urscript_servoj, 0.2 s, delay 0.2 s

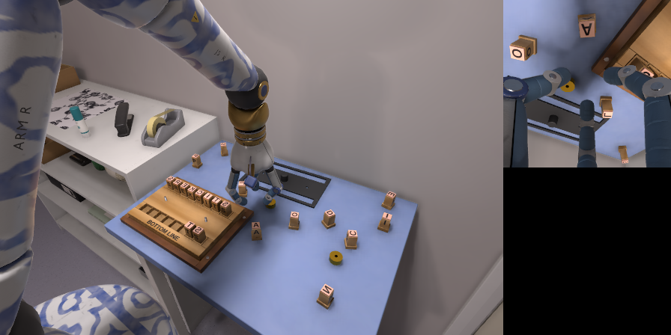R joints -6 28 -4 107 4 44 -94, 511 25 80, 3 1 -100, -7 100 1, 41, tips 0 -29 146, 25 14 147, -25 14 147. Torso joints 513. Base. Camera 131 -263 510, 64 49 -60, 57 -82 -6
servoj([-0.1079, 0.4872, -0.0724, 1.8683, 0.0656, 0.7595, -1.6428])
rq_move(181)
set_thumb([0.000, -0.029, 0.146])
set_index([0.025, 0.014, 0.147])
set_middle([-0.025, 0.014, 0.147])
set_torso([0.513])
set_base([0.000, 0.000, 0.0000])

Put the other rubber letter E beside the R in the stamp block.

servoj([0.0443, 0.6252, -0.0959, 1.6259, 0.0681, 0.7996, -1.9044])
set_thumb([0.000, -0.028, 0.146])
set_middle([-0.026, 0.015, 0.146])
set_base([0.000, 0.000, 0.0006])
